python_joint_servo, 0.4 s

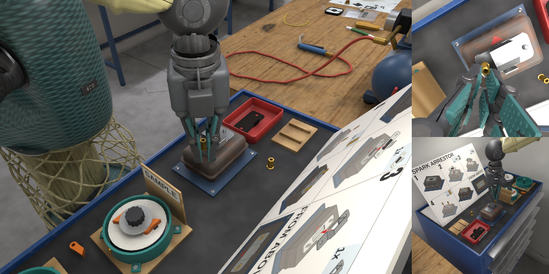R joints 154 25 27 103 -36 -67 90, 702 -202 91, 0 1 -100, 84 54 0, 10. Torso joints 484. Camera 894 -517 438, -38 64 -67, 88 46 -5
arm.servo_j([2.687, 0.439, 0.470, 1.798, -0.623, -1.161, 1.570])
arm.gripper.move(0.010)
torso.move(0.484)

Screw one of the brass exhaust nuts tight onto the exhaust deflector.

arm.servo_j([2.786, 0.282, 0.282, 1.843, -0.410, -1.049, 2.227])
arm.gripper.move(0.000)
